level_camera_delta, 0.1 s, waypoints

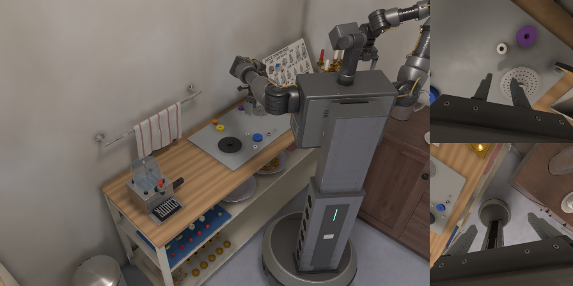R 676 918 1538, 0 100 0, 100 0 4, 110. L 186 1290 1766, 0 100 -1, 47 1 88, 40. Base. Camera 2094, -2 66 75, 100 4 0

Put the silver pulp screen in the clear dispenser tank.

R500500500500500500500 L550512540501500500500 B500500499
